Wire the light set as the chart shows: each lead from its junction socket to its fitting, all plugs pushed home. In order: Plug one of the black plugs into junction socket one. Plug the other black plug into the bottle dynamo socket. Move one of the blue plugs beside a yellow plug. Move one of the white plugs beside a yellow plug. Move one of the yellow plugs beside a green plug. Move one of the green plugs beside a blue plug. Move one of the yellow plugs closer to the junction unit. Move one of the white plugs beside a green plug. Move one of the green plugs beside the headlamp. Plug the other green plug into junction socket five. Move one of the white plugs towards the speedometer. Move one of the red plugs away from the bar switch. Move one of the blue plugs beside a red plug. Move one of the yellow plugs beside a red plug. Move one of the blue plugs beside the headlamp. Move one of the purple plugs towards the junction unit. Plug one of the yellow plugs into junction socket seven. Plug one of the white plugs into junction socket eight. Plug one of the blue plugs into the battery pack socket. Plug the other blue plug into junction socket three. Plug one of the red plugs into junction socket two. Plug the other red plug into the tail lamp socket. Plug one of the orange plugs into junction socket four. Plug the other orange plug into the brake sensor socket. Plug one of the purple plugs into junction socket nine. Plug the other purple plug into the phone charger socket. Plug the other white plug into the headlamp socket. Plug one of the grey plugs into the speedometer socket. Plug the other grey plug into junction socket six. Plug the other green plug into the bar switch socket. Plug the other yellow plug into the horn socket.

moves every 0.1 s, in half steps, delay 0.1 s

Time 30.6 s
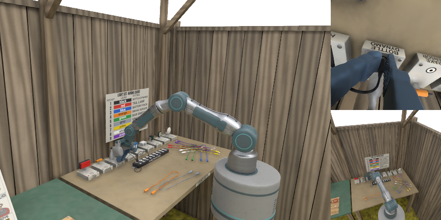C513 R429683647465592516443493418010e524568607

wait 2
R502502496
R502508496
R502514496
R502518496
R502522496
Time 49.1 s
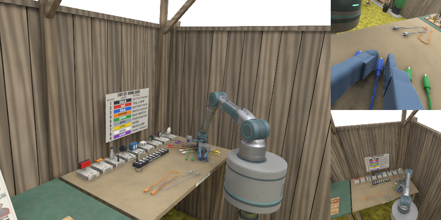C513 R572688679486536408401487510015e598579699

hold
R499504498503500501495
hold
R499504498501500502500
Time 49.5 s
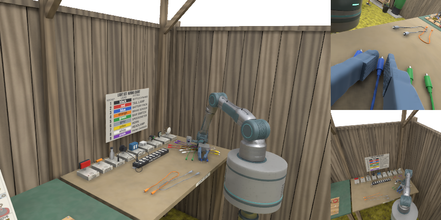C513 R572688679486536408401488510015e598581700

hold
R497504499501500502497
hold
hold
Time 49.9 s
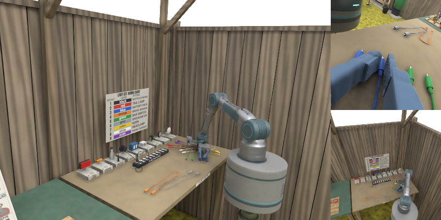C513 R572688679486534407401488510010e598581700

R499494498
R499484498
R502472499
R506464499502496499500
